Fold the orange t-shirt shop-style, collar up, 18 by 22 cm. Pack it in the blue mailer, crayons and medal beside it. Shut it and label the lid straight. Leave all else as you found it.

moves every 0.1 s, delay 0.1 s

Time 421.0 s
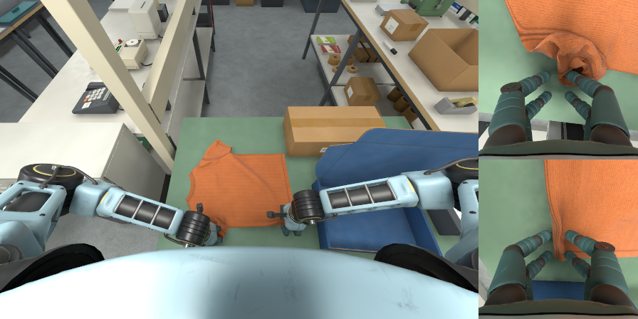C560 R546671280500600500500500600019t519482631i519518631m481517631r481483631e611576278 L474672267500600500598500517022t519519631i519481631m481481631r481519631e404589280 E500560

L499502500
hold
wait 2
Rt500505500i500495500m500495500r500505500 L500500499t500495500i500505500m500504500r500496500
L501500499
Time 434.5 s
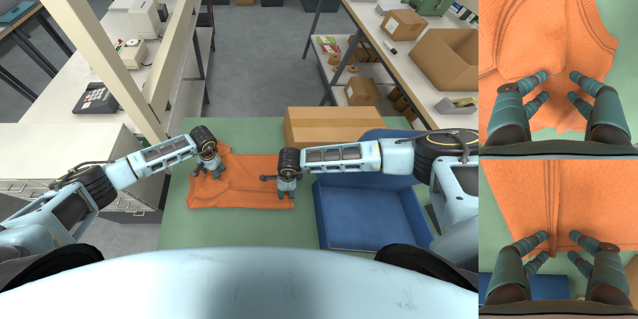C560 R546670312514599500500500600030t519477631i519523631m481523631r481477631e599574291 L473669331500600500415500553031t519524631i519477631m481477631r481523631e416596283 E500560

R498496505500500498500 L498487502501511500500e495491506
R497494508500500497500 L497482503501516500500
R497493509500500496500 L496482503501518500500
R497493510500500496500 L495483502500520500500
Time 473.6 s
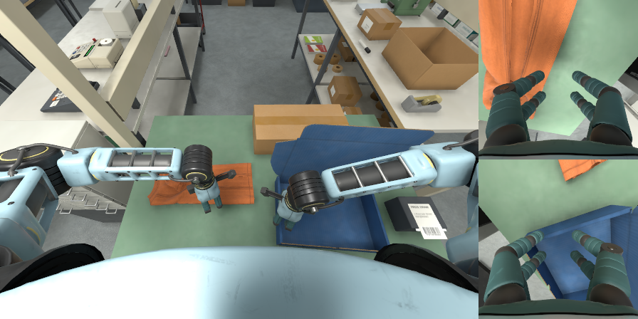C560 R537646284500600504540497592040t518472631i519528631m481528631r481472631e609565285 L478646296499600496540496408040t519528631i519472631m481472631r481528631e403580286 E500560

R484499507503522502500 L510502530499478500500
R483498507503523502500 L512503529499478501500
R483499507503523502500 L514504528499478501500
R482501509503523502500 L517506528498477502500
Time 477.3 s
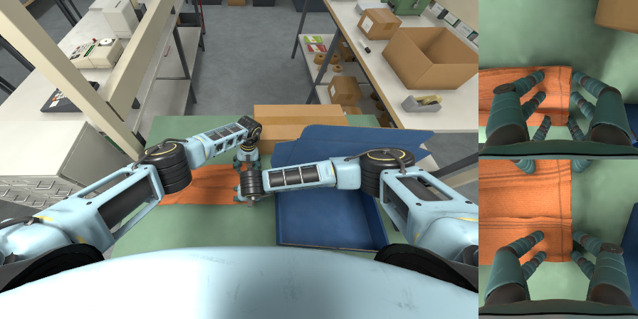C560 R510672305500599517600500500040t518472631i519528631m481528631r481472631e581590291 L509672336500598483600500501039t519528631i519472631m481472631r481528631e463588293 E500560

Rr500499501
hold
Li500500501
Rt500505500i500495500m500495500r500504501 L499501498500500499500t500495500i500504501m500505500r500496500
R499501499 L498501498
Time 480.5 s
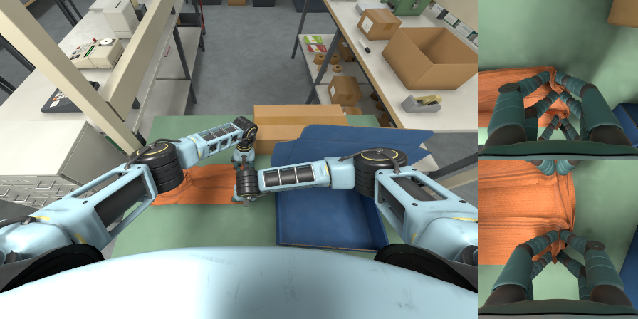C560 R507672306499599517600501501000t518494632i519509632m481503630r481486630e578591292 L506673336501598483600500500001t518499630i519482629m481494632r481509632e457589294 E500560

R497491499 L495491499
R496487498t500524485i500465476m500472480r500528484 L495487499
R496485498t500519490i500473484m500479487r500520491 L495485498t500481487i500526487m500533476r500466477
R496484498t500515493i500479489m500485492r500514495 L495484498t500486492i500518493m500526484r500474485
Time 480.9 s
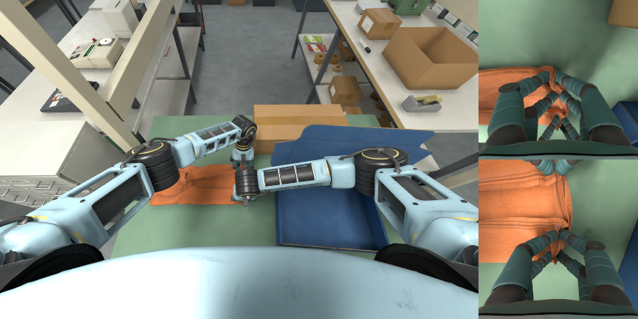C560 R506670305499599517600500501000t518493632i519509632m481503630r481486630e578590292 L505670336500598483600500500001t518499630i519482629m481494632r481509632e454589294 E500560

R496485499501501499500 L495484498t500490495i500511497m500520489r500480490
R496485499 L496484499
R496486499 L496486500
R497488499 L497488499
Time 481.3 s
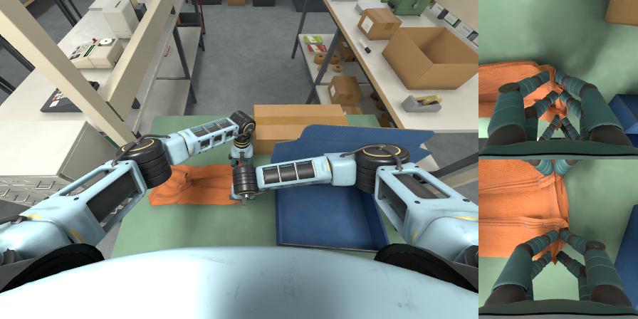C560 R505665305500598518600500500000t518493632i519509632m481503630r481485630e578589293 L504666336501599483600499501001t518499630i519482629m481493632r481509632e450588296 E500560

R498492499 L497491499i500512496
hold
hold
hold
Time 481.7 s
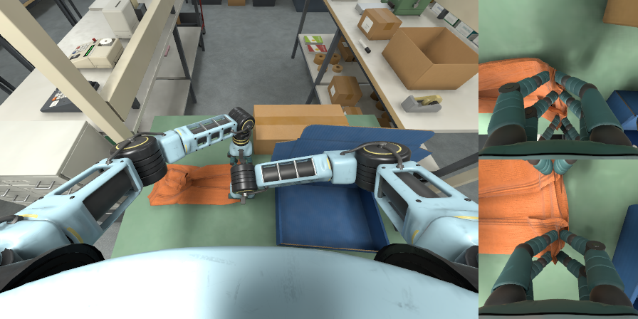C560 R505662305500598518600500500000t518493632i519509632m481503630r481485630e578588294 L503662336501598483600499501001t518499630i519482629m481493632r481509632e447587296 E500560

hold
hold
R497494499 L498494498
R494488498 L495489498
R491483498 L492483498
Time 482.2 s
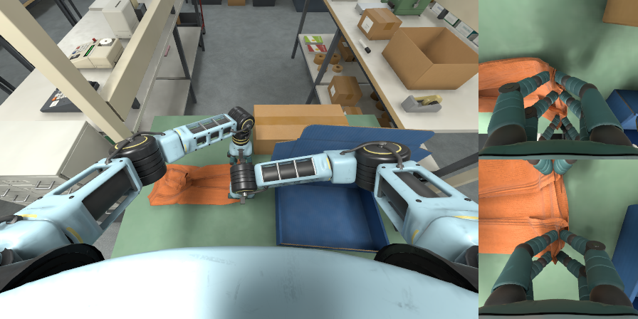C560 R504661305500598518600500500000t518493632i519509632m481503630r481485630e577587294 L502661335501598482600500501001t518499630i519482629m481493632r481509632e446587297 E500560

R489480498 L490480499500501501500
R487478498499500500500 L489477499
R487476497 L488476498
R485477498 L486477498500500500500t500489494i500514495m500522488r500478488
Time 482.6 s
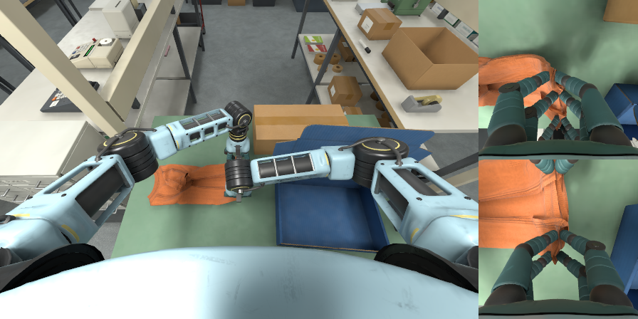C560 R501655305500598518600500500000t518493632i519509632m481503630r481485630e576586295 L500655335500598483600500500001t518499630i519482629m481493632r481509632e442585297 E500560

R482478498 L484479498t500487492i500518493m500525485r500475485
R481481498500499500500 L482481498t500485491i500521491m500528482r500472483
R480482498 L481482498t500486492i500519493m500527484r500473485e482498499
R482484498 L483484498t500485491i500521491m500528482r500472483
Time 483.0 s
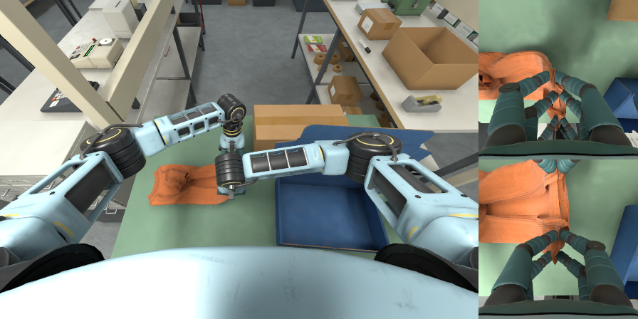C560 R495649304500599517600500500000t518493632i519509632m481503630r481485630e571584297 L495649335500599483600500500001t518499630i519482629m481493632r481509632e436583298 E500560

R484485498 L485486499t500483489i500524489m500531479r500469480
L489490499t500480487i500527487m500534476r500466477
R495494499 Lt500485491i500520492m500527483r500473484
Lt500490495i500512496m500520489r500480490
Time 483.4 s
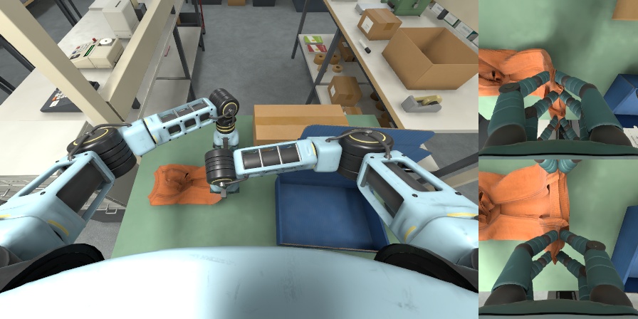C560 R491644304500599517600500501000t518493632i519509632m481503630r481485630e567583299 L490645335500598483600500500001t518499630i519482629m481493632r481509632e430582298 E500560

hold
hold
B500501500
B500509500
B500521500
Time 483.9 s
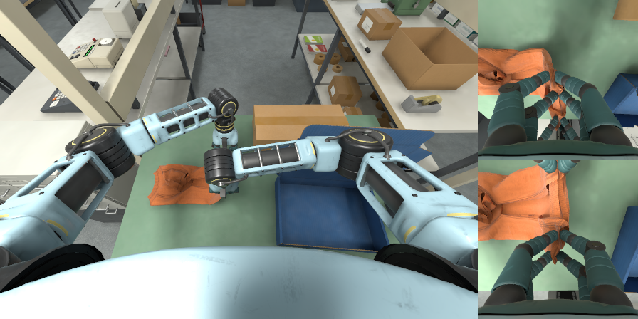C560 R490644304500599517600500501000t518493632i519509632m481503630r481485630e565583299 L490644335500598483600500500001t518499630i519482629m481493632r481509632e429582298 E500560

B500530499
B500528500
B500516500
hold
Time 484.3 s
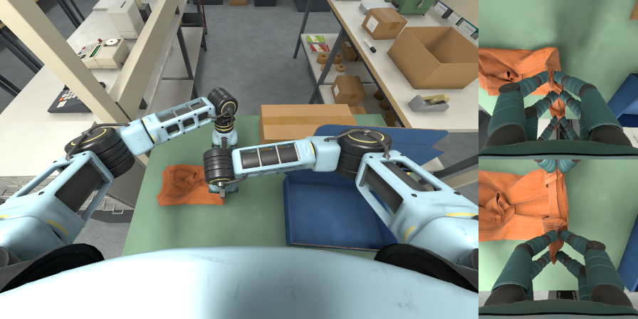C560 R491644304501599517600499501000t518493632i519509632m481503630r481485630e568583299 L491644335501598483600499500001t518499630i519482629m481493632r481509632e432582298 E500560

B500500500
B500501500
B500502500
B500504500
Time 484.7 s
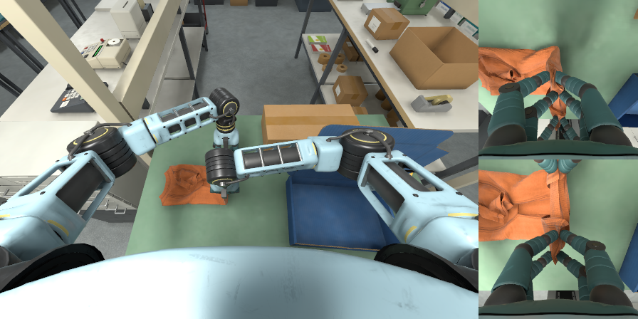C560 R490644304499599517600500501000t518493632i519509632m481503630r481485630e564583299 L489644335499598483600501500001t518499630i519482629m481493632r481509632e428582298 E500560

B500506500
B500506500
B500506500
B500507500
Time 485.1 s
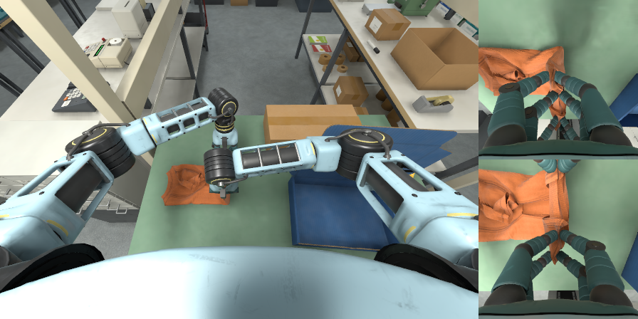C560 R491644304500599517600500501000t518493632i519509632m481503630r481485630e567583299 L490644335500598483600500500001t518499630i519482629m481493632r481509632e430582298 E500560

B500508500
B500509500
B500509500
B500510500
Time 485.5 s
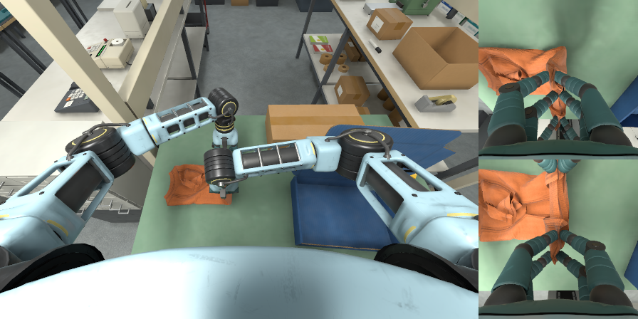C560 R491644304500599517600500501000t518493632i519509632m481503630r481485630e566583299 L490644335500598483600500500001t518499630i519482629m481493632r481509632e429582298 E500560

B500510500
B500510500
B500510500
B501511500
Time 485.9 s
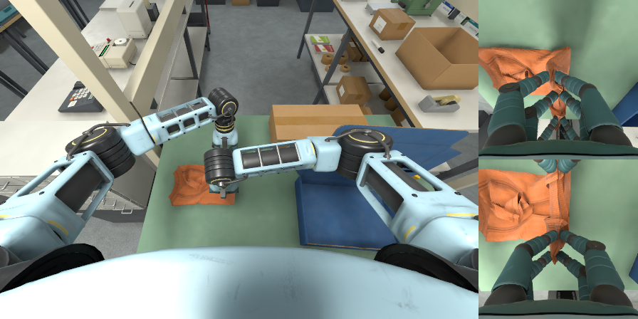C560 R491644304500599517600500501000t518493632i519509632m481503630r481485630e566583299 L490644335500598483600500500001t518499630i519482629m481493632r481509632e429582298 E500560

B501511499
B500511500
B500511500
L501499498 B500511500
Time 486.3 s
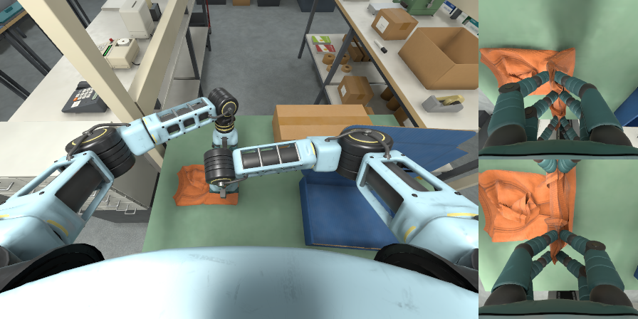C560 R491644304500599517600500501000t518493632i519509632m481503630r481485630e566583298 L490644335500598482600500500001t518499630i519482629m481493632r481509632e430582297 E500560

B500510500
B500510500
B500510500
B500509500
